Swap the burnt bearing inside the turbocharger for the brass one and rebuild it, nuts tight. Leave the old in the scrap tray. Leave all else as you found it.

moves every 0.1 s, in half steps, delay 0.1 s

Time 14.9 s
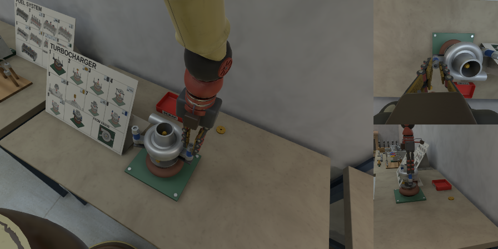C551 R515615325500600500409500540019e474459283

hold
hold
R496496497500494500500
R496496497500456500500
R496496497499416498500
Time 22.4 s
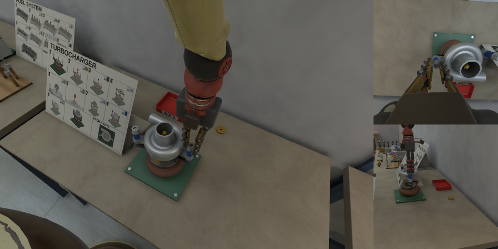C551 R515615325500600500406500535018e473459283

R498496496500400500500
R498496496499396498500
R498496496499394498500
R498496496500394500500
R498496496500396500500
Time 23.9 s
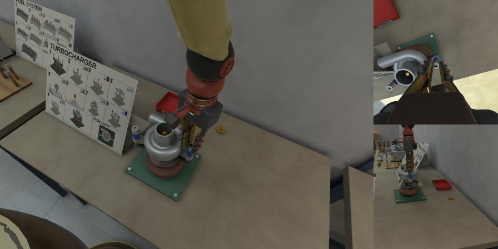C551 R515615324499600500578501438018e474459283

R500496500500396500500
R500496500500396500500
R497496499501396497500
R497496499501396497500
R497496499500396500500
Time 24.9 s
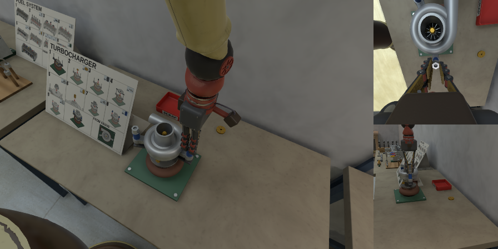C551 R515615324500600499549501587018e474459283

hold
hold
hold
hold
hold
R496496497500546500500
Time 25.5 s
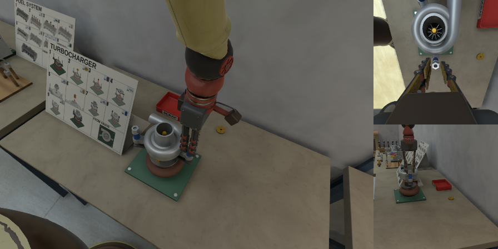C551 R515615325500600499546501589028e473459283

R496496497500592500500
R497496499500610500500
R499496498500610500500
R499498498500612500500
R498498496502612499500
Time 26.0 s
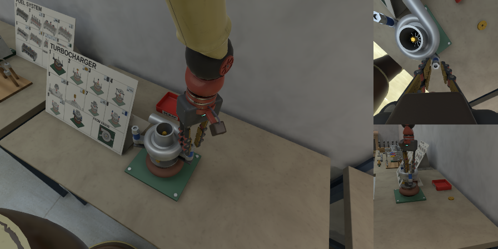C551 R515615325499600499594501535028e474459283

R496496497502612499500
R496496497500610500500
R497496499501610502500
R499496498501612502500
R499496498500612500500
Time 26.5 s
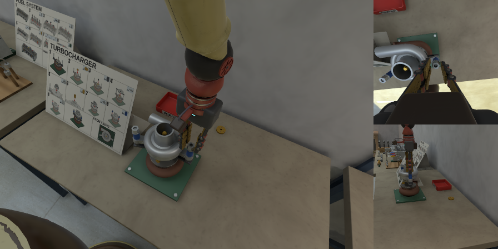C551 R515615325499600500579501438028e474459283

R498496496500610500500
R496496497500610500500
R498496496502612499500
R499496498502612499500
R497496499500610500500
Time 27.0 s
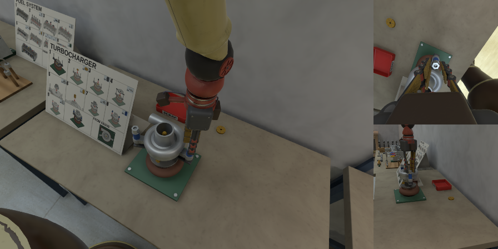C551 R515615324499600500498500400028e473458282

R497496499500610500500
R497498499500610500500
R499498498502612499500
R499496498502606499481
R496496497502578499500
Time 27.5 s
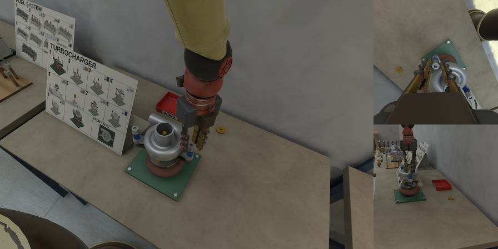C551 R515615324500600500414500450028e473459282

R496496497500544500500
R496496497500518500500
Re512500510
R499496498500500500490
R497496499500500500491
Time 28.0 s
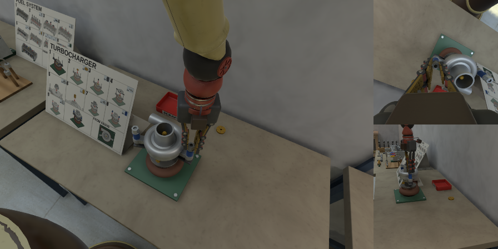C551 R515615324501600500400501498019e473458283

R497496499500492500491
R497496499500454500500
R497496499500414500500
R497496499500394500500
R497496499500390500500
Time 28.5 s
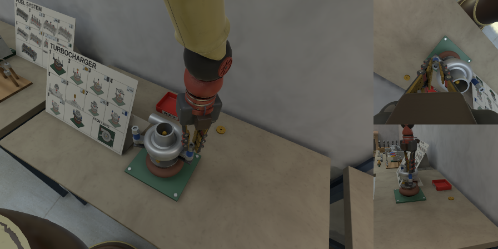C551 R515615324500600500406500466018e474458283

R496496497500388500500
R496496497500388500500
R496496497500388500500
R496496497500388500500
R496496497500390500500
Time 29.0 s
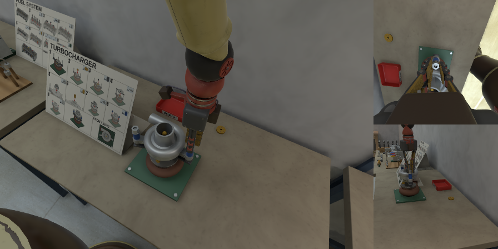C551 R515615324500600501480501402018e474458283

R496496497499390498500
R496496497499388498500
R496496497500388500500
R496496497500390500500
R496496497499390498500
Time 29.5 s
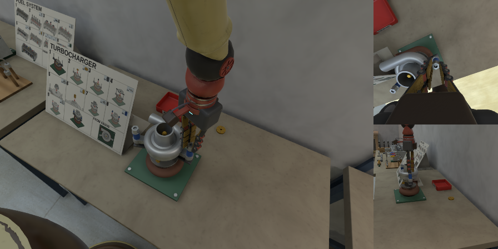C551 R515615325499600500574501432018e474458283

R496496497499388498500
R498496496499388498500
R498496496499388498500
R498496496499388498500
R498496496499390498500
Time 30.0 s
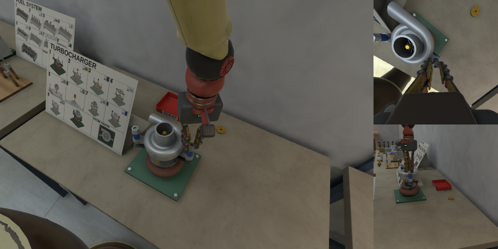C551 R515615325499600500596501528018e474458283

R498496496499396498500
R498496496499422498500
R498496496500454500500
R498492496500480500500
R498490496
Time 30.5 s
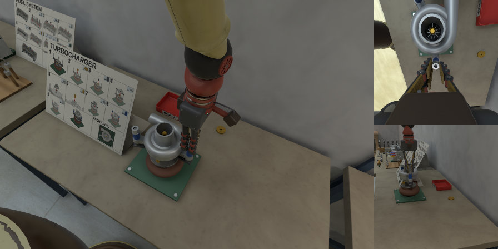C551 R515615324500600499548501588018e474458283

R498488496
hold
hold
hold
R498480496
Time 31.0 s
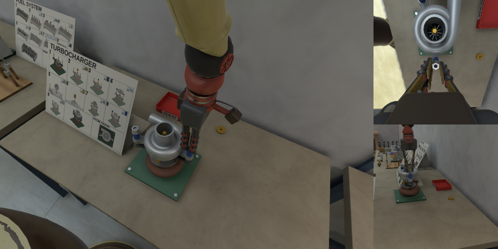C551 R515613324500600499546501589018e473457282

R496466493500504500500
R486456476500514500500
R474460453500528500500
R462480430500546500500
R454510414500562500500
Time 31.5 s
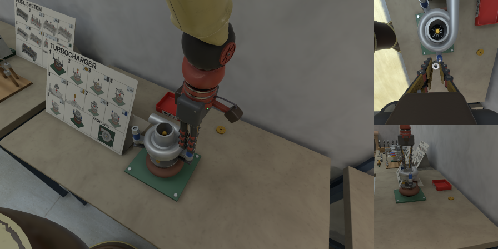C551 R512606320500600500555500584018e469451277

R454544414498572501500
R459566424498576501500
R467584438498576501500e539542516
R472592449500578500500e548552525
R476598458500578500500
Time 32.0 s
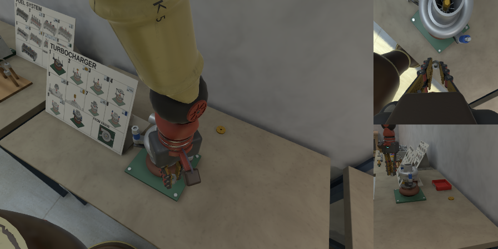C551 R502619299499600499594501534018e471454273

R480602465502576499500
R485604474502576499500
R489602483501572497500
R493590490499560498500
R496574496500544500500
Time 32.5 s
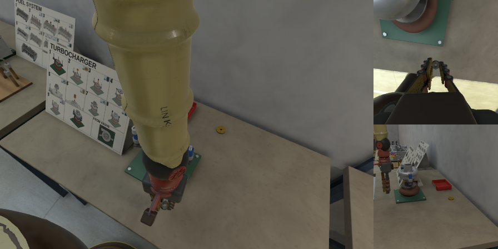C551 R498645292499600500596501471018e486475281

R499550498502524499500
R498532496502510499500
R498518496
R496512497502500499516
R497506499
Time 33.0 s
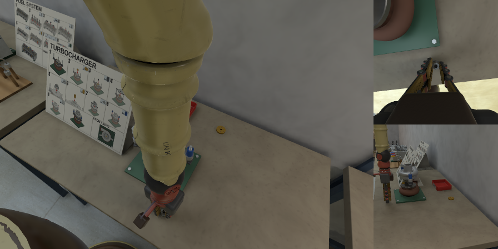C551 R498661291499600500584501445018e488488283

R500502500
hold
hold
R496498497
hold
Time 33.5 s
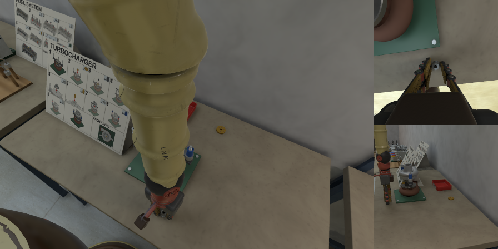C551 R498663291499600500584501445031e487490282

hold
hold
R499482498
R499464498500502500500
R497436499500506500500
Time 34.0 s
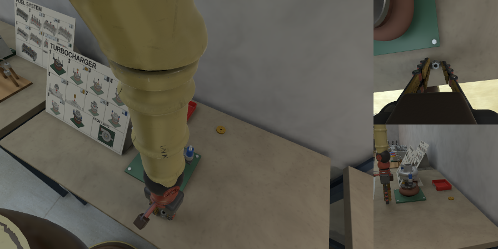C551 R498662291499600500584501445034e487489282

R496414500500514500500
R496396504500532500500
R492390506500550500500
R488390513501566502500
R485392519499576503500
